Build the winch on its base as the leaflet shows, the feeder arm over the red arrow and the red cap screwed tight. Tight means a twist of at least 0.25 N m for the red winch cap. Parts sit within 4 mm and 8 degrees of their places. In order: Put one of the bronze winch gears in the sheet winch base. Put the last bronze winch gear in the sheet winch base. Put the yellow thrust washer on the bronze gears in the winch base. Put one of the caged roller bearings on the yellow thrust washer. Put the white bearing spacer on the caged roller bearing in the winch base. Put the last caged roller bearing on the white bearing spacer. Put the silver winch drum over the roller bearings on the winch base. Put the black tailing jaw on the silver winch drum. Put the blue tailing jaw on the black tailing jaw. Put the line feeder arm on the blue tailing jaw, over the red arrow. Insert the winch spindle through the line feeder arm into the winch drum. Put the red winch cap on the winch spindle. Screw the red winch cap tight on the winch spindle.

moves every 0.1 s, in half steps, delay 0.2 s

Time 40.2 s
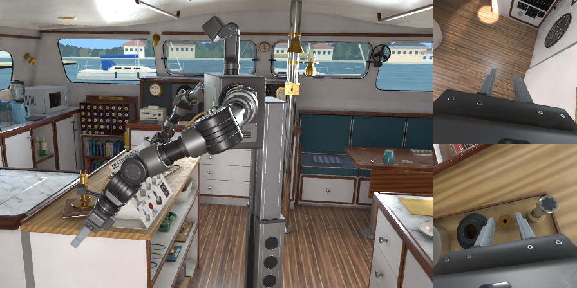C513 R387668835442579521535500594044e459562797 L403628504436577499499500600037e502544494

hold
hold
hold
R501498498500500500472
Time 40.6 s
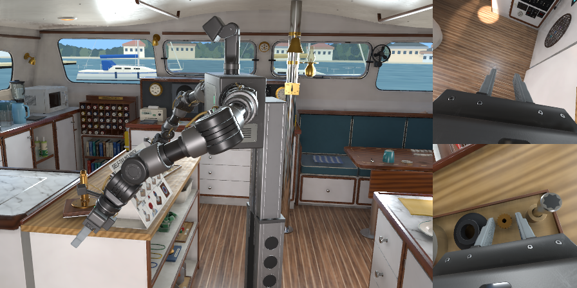C513 R387669835442579521535500594044e458564796 L403628504436577499499500600037e502544494

hold
hold
hold
hold
hold
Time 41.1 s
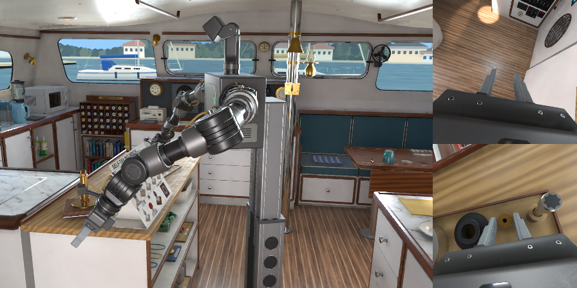C513 R387669834442579521535500594029e458564796 L403628504436577499499500600037e502544494

R501494503
R501484503
R500468500
R501456498
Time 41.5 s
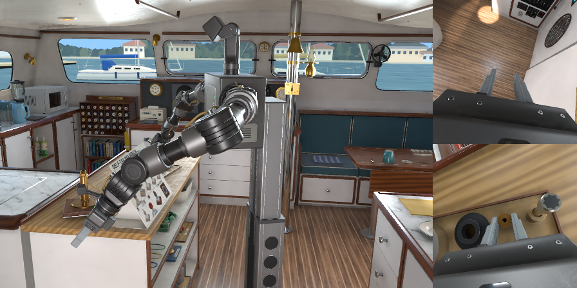C513 R387668835442579521535500594028e458564796 L403628504436577499499500600037e502544494

R501456498
R500466500
R500482500 L500500500
hold
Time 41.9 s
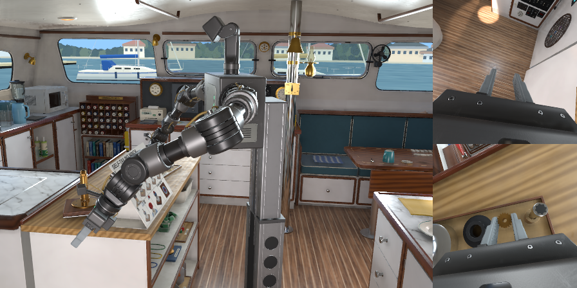C513 R388661834442579522535500594028e462557800 L403627504436577499499500600037e502544494

hold
hold
hold
hold
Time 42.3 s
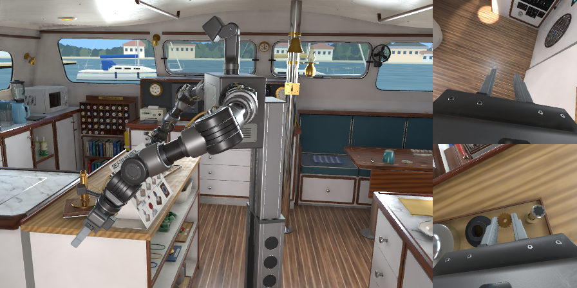C513 R387659835442579521535500594028e463555801 L403628504436577499499500600037e502544494

hold
R498498499
hold
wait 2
R500468496500498500500
